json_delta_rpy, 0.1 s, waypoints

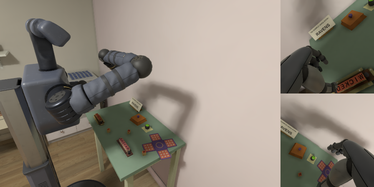R 438 57 417, 0 0 -100, 100 0 0, 96, tips 15 -12 123, 21 106 124, 4 106 125, -13 107 122, -28 104 102. L 349 329 147, 0 -1 -100, -100 0 0, 34, tips 15 -13 125, 15 -80 125, 7 -43 74, -10 -40 66, -22 -39 59. Base. Camera 42 -777 795, 49 75 -44, 84 -54 2

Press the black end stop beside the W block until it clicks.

{"done": true}
